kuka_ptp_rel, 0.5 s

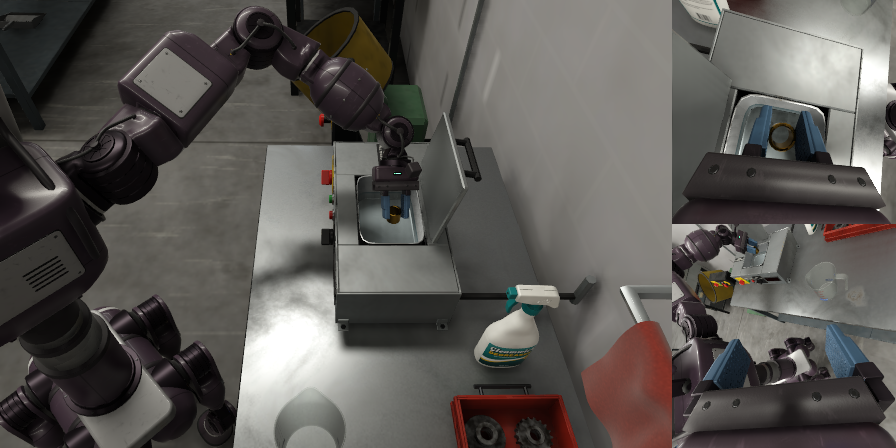R joints 73 48 -14 113 -69 85 22, 493 -85 484, 0 81 -59, 86 -29 -41, 94. L joints 100 120 -128 90 -19 51 -94, 422 655 180, 51 -47 -72, -67 -74 0, 30. Torso joints 251. Camera 790 53 962, -43 48 -77, 72 69 3

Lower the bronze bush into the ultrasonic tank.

R: PTP_REL {A1 0.20, A2 0.12, A3 0.15, A4 0.21, A5 0.11, A6 0.01, A7 0.28}
L: PTP_REL {A1 -20.04, A2 -11.44, A3 0.93, A4 -5.81, A5 25.27, A6 -2.63, A7 -24.70}
L: GRIP(0.0)
SET_torso({t1 -0.9})
